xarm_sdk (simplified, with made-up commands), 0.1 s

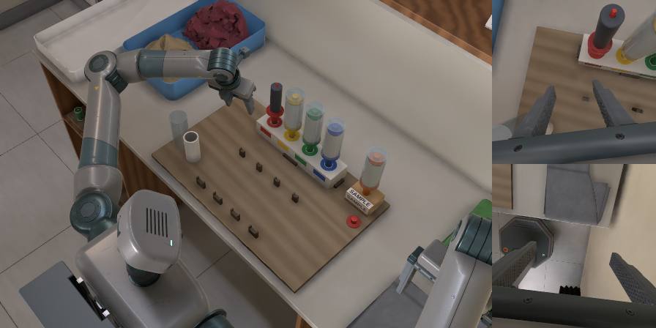R 379 -468 478, 0 0 -100, 0 -100 0, 128. L 629 343 212, 33 12 -94, 34 -94 0, 64. Base. Camera -145 -536 1461, 41 45 -80, 74 -67 0
right.set_servo_cartesian([379.4, -467.6, 477.7, -179.9, 0.2, 0.0])
right.set_gripper_position(850)
left.set_servo_cartesian([629.2, 342.9, 211.6, 179.9, -20.4, 20.2])
left.set_gripper_position(427)
base.move(0.0, 0.0, 0.0)

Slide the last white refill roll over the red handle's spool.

right.set_servo_cartesian([379.2, -467.6, 477.7, -179.9, 0.1, 0.0])
left.set_servo_cartesian([593.8, 362.2, 200.3, 180.1, -20.1, 31.0])
